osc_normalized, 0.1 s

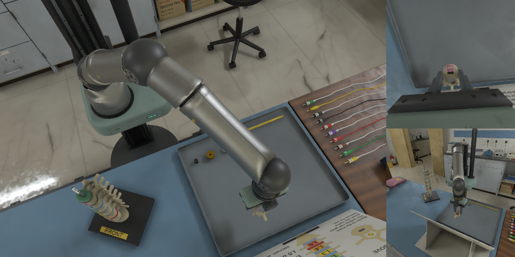R 595 309 98, 0 0 -100, 2 100 0, 38. Base. Camera 732 115 904, -47 12 -87, 37 92 -7

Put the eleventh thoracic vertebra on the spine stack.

[-0.030, -0.060, 0.065, 0.002, -0.003, -0.221, 0.49, 0.000, 0.000, 0.000]
